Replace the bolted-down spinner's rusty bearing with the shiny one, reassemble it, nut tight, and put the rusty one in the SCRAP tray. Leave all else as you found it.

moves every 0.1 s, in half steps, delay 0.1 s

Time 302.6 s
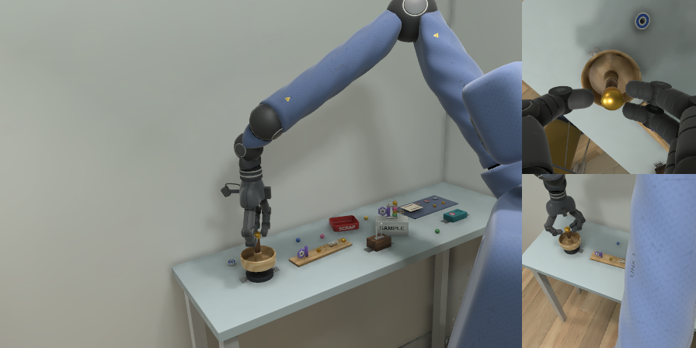C518 R486634528500600500534500594035t500471659i515528660m485528660e591497532

R499498496500600500500
R499496499500602500500e495530541
R500498500499600499500
R500498500497600500500e495530538
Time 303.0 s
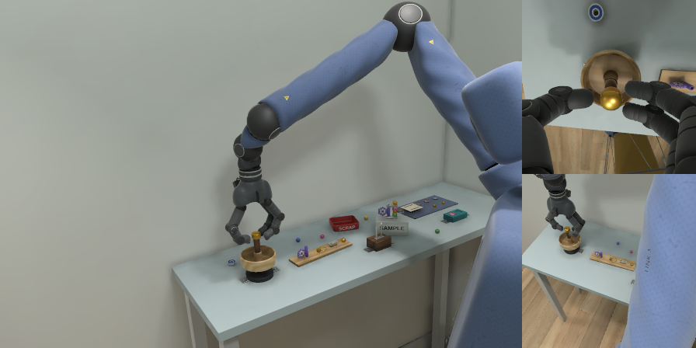C518 R486634528500600500590500544035t500471659i515528660m485528660e591502541

R500498500500600500500
R500498500500600500500
R500498500500600500500e494532537
R501500499499602499500
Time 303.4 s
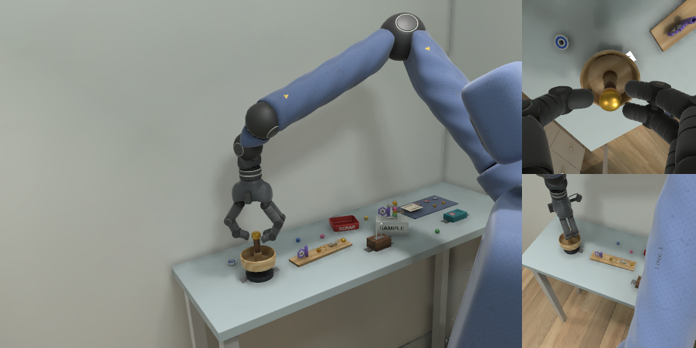C518 R486634529500600500595500469035t500471659i515528660m485528660e591509550

R501498499500602500500e493530530
R503498500500600500500
R503496497499598499500
R503498497499596499500e493528524
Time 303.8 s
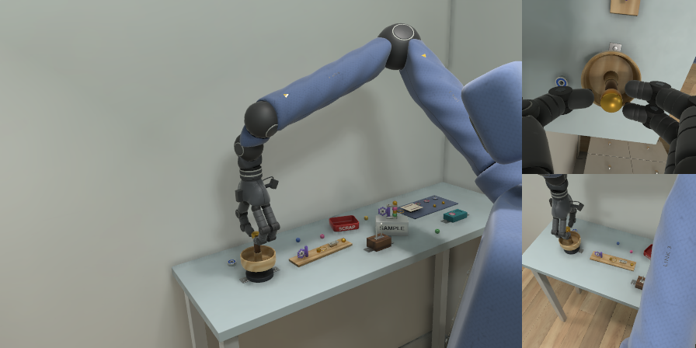C518 R486634529499600500547500412035t500471659i515528660m485528660e591515556

R501498499500596500500
R501498496500596500500
R503500497499596499500e493528521
R503498497499596499500
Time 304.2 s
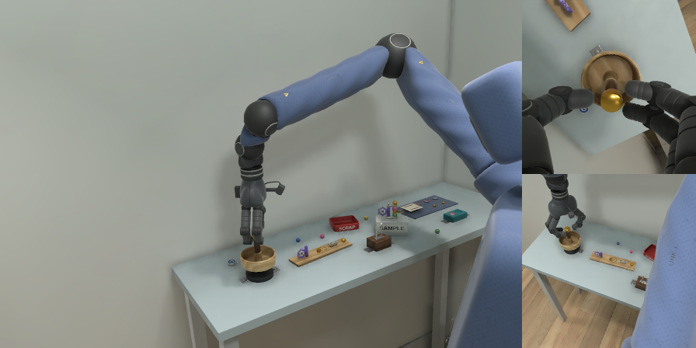C518 R487634529500600500476500403035t500471659i515528660m485528660e590521562

R503496494500596500500
R501498496500598500500e493526518
R501500496499596499500
R500498494500596500500e493524515
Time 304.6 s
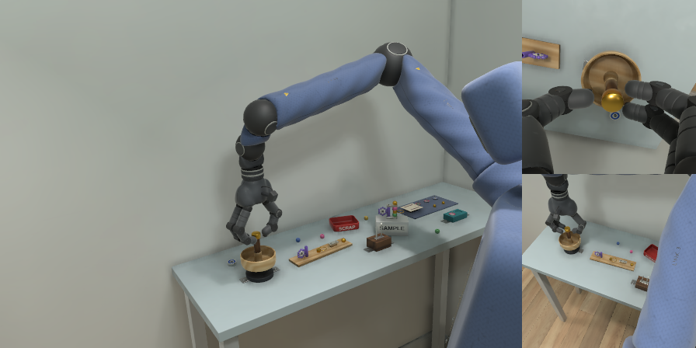C518 R487634529500600500417500445035t500471659i515528660m485528660e589526566

R500498494500596500500
R501498496500568500500
R500498497500526500500
hold
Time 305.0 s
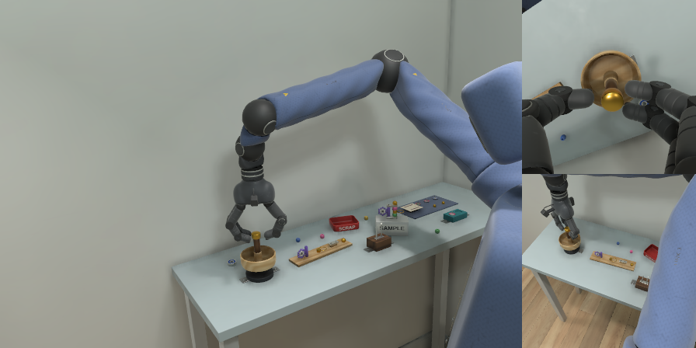C518 R487634528500600500400500506035t500471659i515528660m485528660e588531569

R501496496500500500500
hold
Rt500502500i500499500m500498500
Rt500505500i500495500m500495500
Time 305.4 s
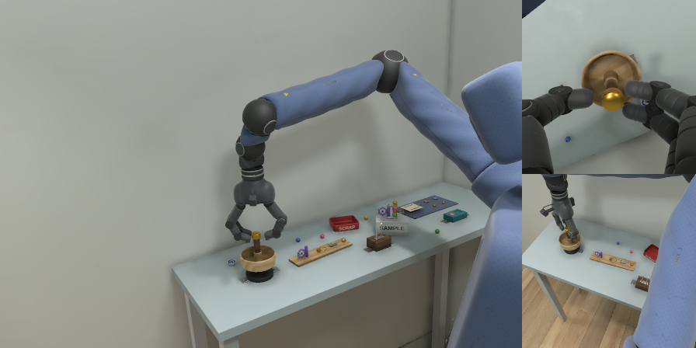C518 R487634528500600500400500509035t500471659i515528660m485528660e588531569

hold
Rt500504500i500495500m500495500
R500498497t500503500i500495500m500495500
Ri500495500m500495500
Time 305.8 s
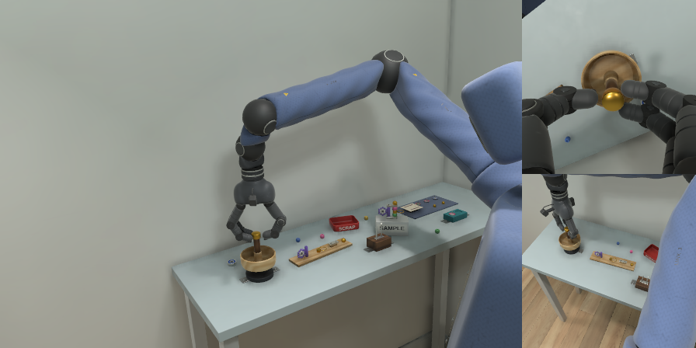C518 R487634528500600500400500509024t500476659i515523660m485523660e588531569

Rt500503500i500495500m500495500
Rt500503500i500501500m500499500
Rt500504500m500501500
Rt500504500
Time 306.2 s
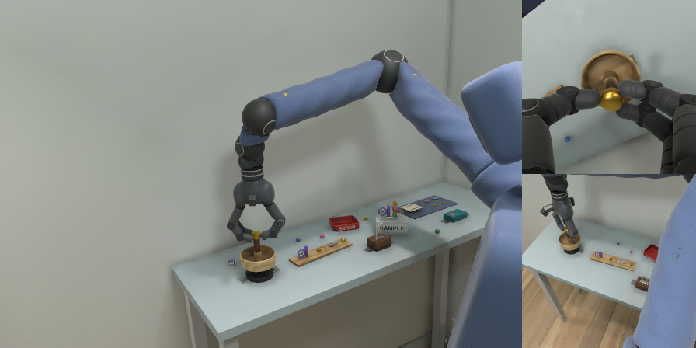C518 R487634528500600500400500509019t500479659i515521660m485520660e588531569

Rt500504500
Rt500501498i500496499m500496498
Rt500505496i500492497m500492497
Rt500509493i500489495m500488495
hold
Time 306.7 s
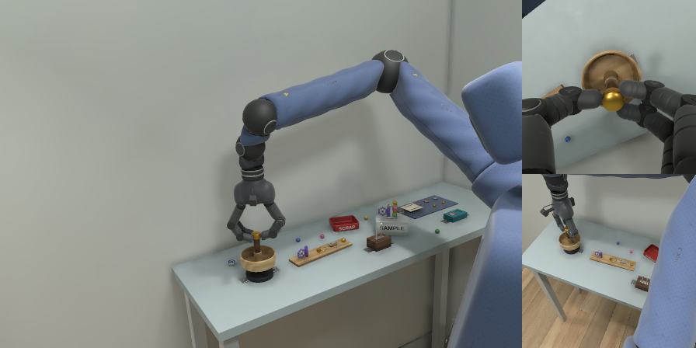C518 R487634528500600500400500509016t500481658i515520660m485520660e588531569

R501496499500470500500t500510494i500491496e500492494
R501496499500430500500
R501496499501410501500t500510495e503480486
R499496499503404500500
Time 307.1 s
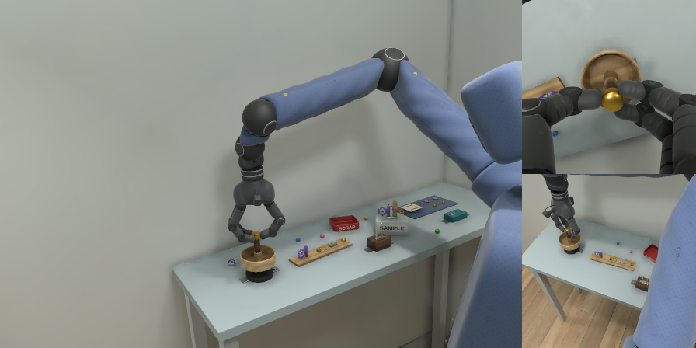C518 R487635529500600500401500483014t500482658i515519659m485518659e589529568

R500496497501402499500e502478482
R500496497500402500500
R500496497501402501500e504476482
R500496497501402501500
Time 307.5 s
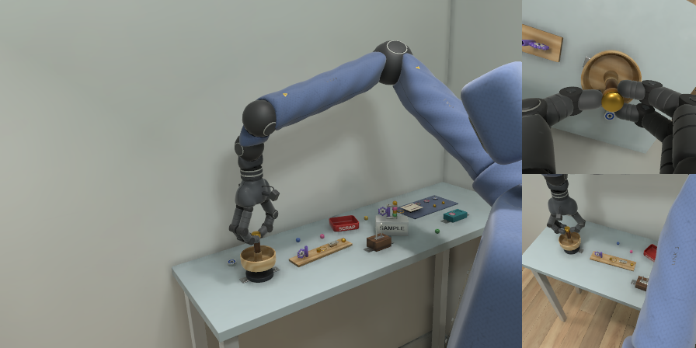C518 R487635529500600500438500422014t500482658i515519659m485518659e589524565

R499496496503402500500
R500496497503404500500e500476477
R500496494500402500500
R500496494500402500500e503474475
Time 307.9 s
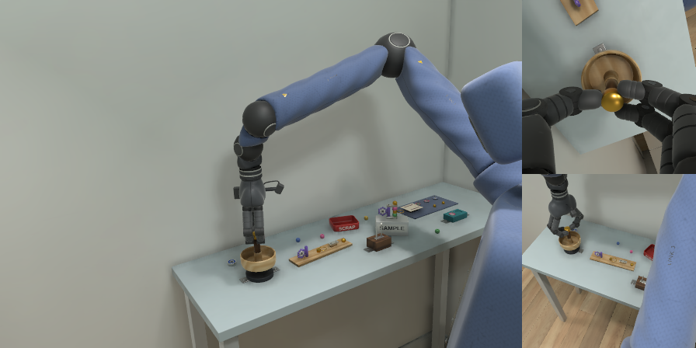C518 R486635529500600500506500400014t500482658i515519659m485518659e590519560

R501496496501400501500
R501496496501400501500
R501496496501398501500e500474472
R503496494501398501500
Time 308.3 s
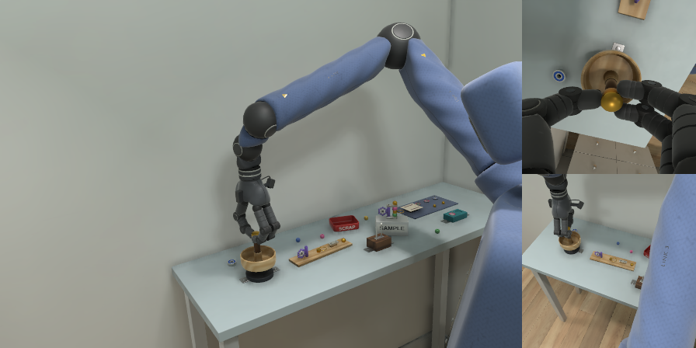C518 R485634529500600500573500431014t500481658i515518659m485517659e590513554

R503496494501398501500e500472466
R503496494500398500500
R503496494501398501500
R503496494501400501500e502474465
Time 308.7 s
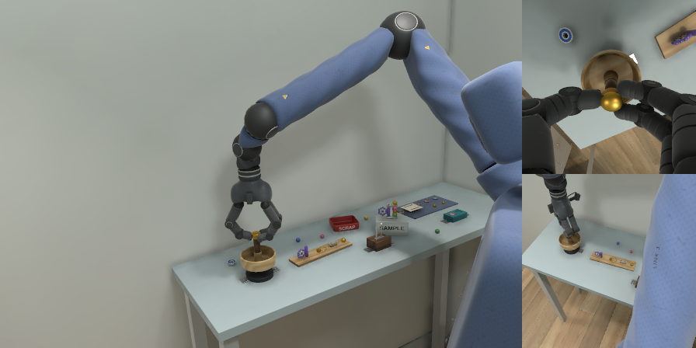C518 R485634528500600500600500501014t500481658i515518659m485517659e591506546

R504496496501398501500
R504496496500398500500
R504496496500398500500e498476460
R504496496501398501500
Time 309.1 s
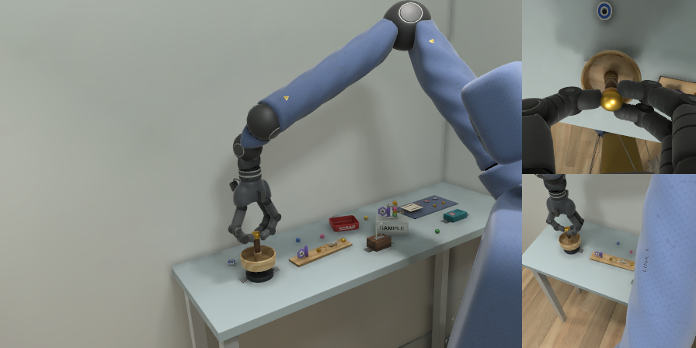C518 R486634528500600500571500570014t500481658i515518659m485517659e591500538

R504496496501398501500
R503496497500404500500
R503496497500438500500
R501496496501476501500
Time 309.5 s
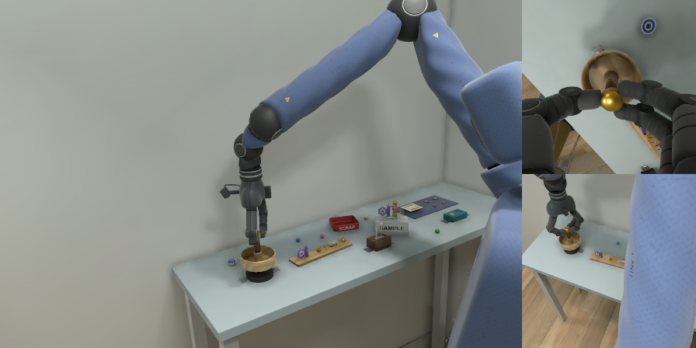C518 R486634528500600500503500600014t500482658i515519659m485517659e591495529

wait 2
Rt500508495i500493497m500494497
Rt500503498i500497499m500498499
Rt500499500i500501500m500501500
Rt500498500i500502500m500502500
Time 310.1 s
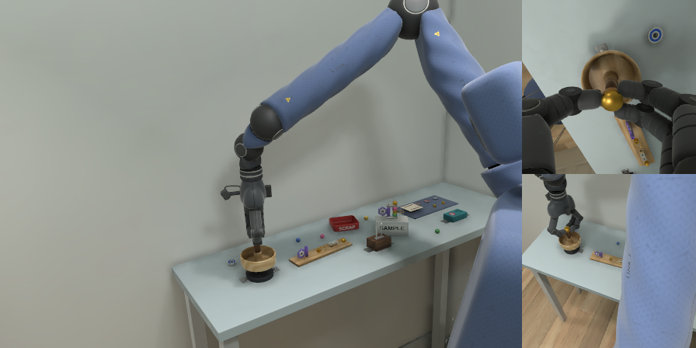C518 R486634528500600500493500600015t500481658i515520660m485518660e591494528

R500498497t500497500i500503500m500502500
Rt500496500i500504500m500503500
Rt500492500i500508500m500509500
Rm500510500
Ri500503500m500506500
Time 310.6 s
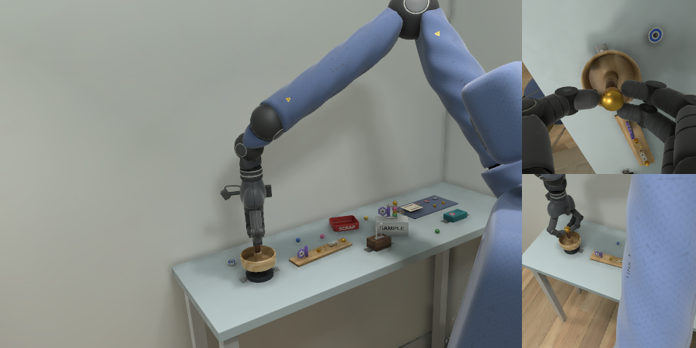C518 R486634528500600500493500600024t500476658i515524660m485522660e591494528

hold
R500498497500504500500m500499500
R500498497500538500500e498534558
R499496499500576500500e499572616
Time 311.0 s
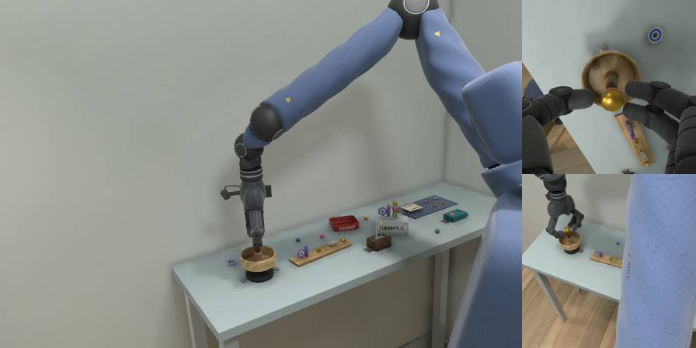C518 R486634528500600500494500600034t500471658i515528660m485528660e591494528

R500498503499594499500e496572607
R499498501499598499500
R497496494500602500500
R497496494500602500500
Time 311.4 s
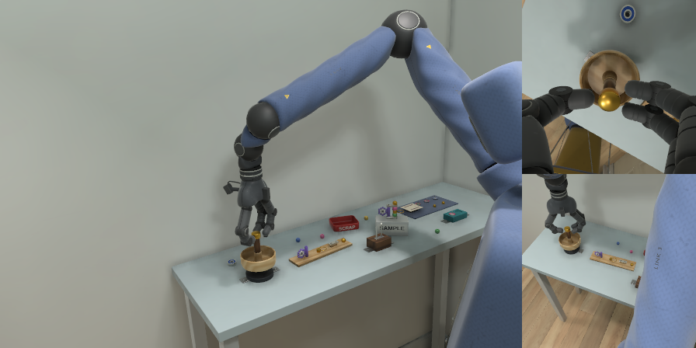C518 R486634528500600499556501583034t500471658i515527660m485527660e591507547

R500498500499600499500e490530530
R500498503499600499500
R500498500500600500500
R500498500501600499500
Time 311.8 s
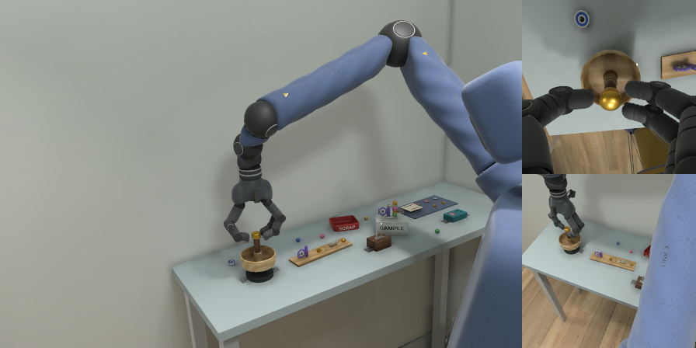C518 R486634528500600499598500521034t500471658i515527660m485527660e591513555

R501496499499598499500e493528521
R500496500500596500500
R501496499500588500500e496512510
R501498499500584500500
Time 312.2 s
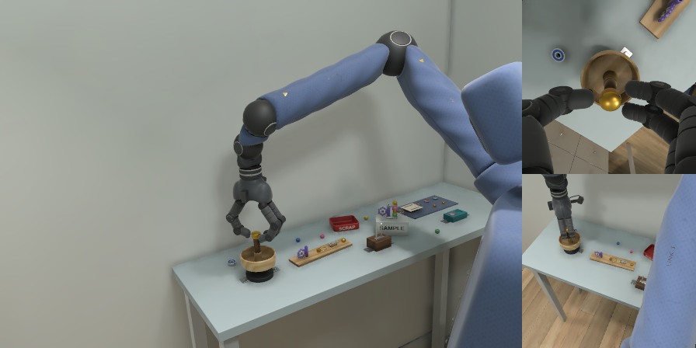C518 R486634529500600500586500449034t500471658i515527660m485527660e590519560

R503496497500586500500e494518514
R501498499499590499500
R501498499499596499500e493528521
R503498497500598500500
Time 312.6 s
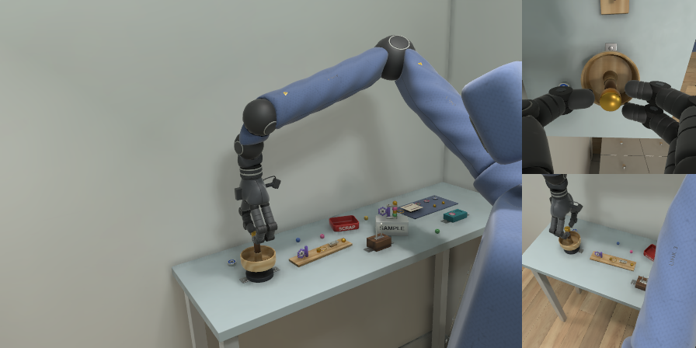C518 R486633529500600500536500407034t500471658i515527660m485527660e590522563

R503498497500596500500e497526520
R503498497500596500500
R503496497500596500500
R503498494499596499500e494524517
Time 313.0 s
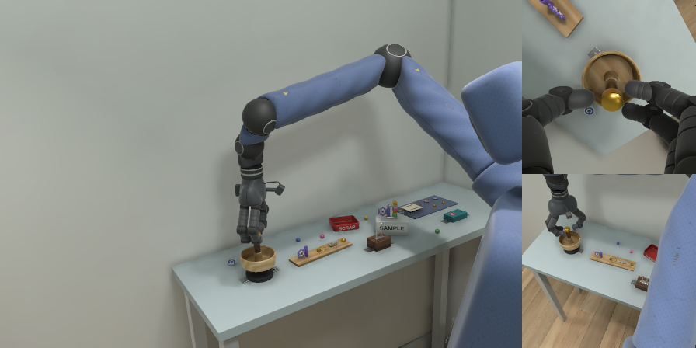C518 R487634529500600500463500407034t500471658i515527660m485527660e589528567

R503498494499596499500
R501496496500596500500
R501498496500594500500e496522513
R501498496500588500500e501492496
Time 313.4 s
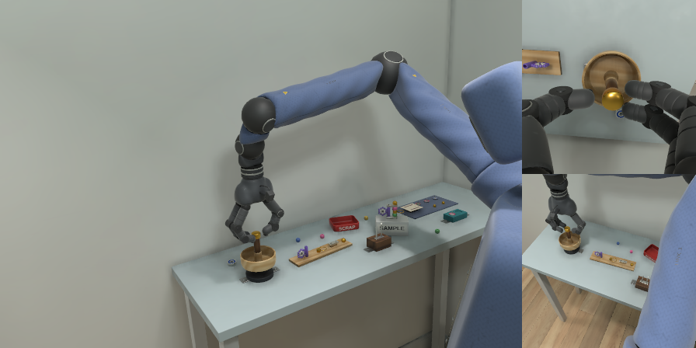C518 R487633529500600500410500456034t500471658i515527660m485527660e588533570

R500496494500578500500e503484492
R500496494500546500500
hold
hold
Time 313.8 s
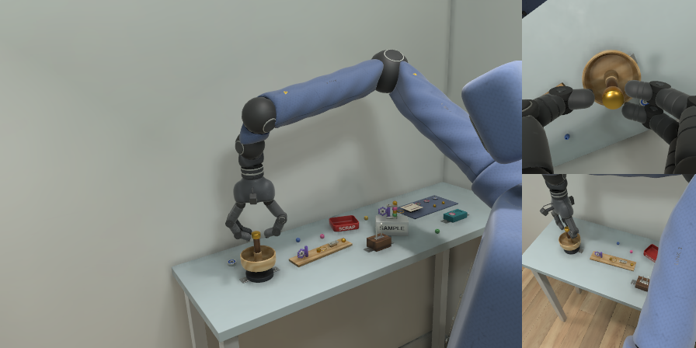C518 R487633528500600500400500508034t500471658i515527660m485527660e588531569

hold
Rt500505500i500495500m500495500
hold
Ri500495500
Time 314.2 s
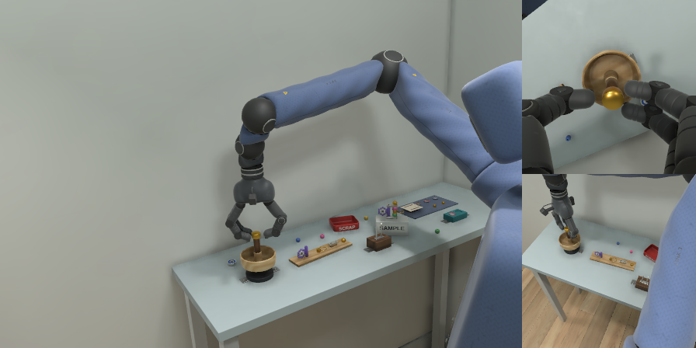C518 R487633528500600500400500509029t500473658i515525660m485525660e588531570

Rt500503500i500495500m500495500
Ri500495500m500495500
Rt500502500i500495500
Rt500503500i500501500m500499500
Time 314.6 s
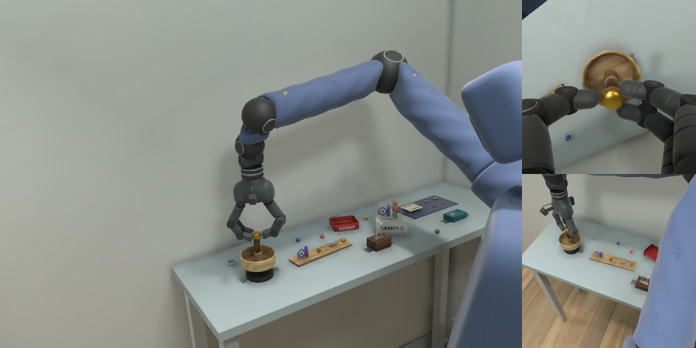C518 R487633528500600500400500508020t500477658i515520660m485520660e588531570

Rt500504500m500501500
Rt500504500
Rt500504500
Rt500501499i500497499m500497499
Rt500504496i500493497m500493497
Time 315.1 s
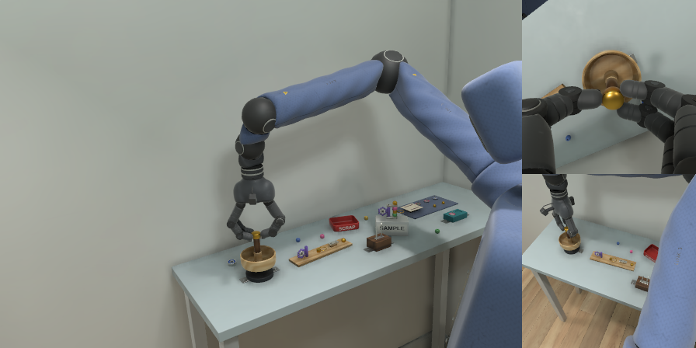C518 R487633528500600500400500508017t500481659i515522660m485521660e588531570

Rt500508494i500490495m500490495
Rt500510494i500490495
R500496497500492500500i500491496m500491496
R501494499500456500500i500492497m500492497e504492496
R501494499501420501500
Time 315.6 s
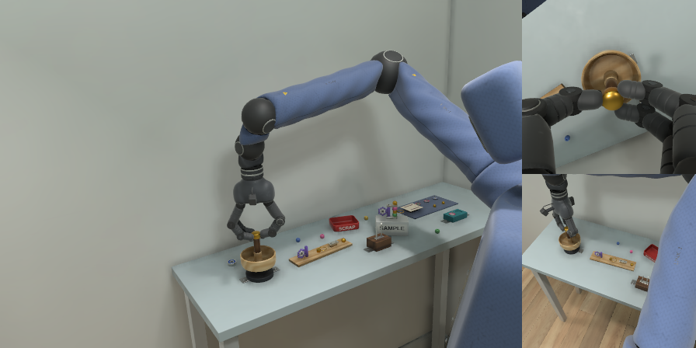C518 R487634528500600500400500506014t500482657i515519659m485518659e588531570

R501494499501406501500i500491497m500492497e506480486
R500494497500404500500
R500494497501404499500e503478483
R500496497503404500500
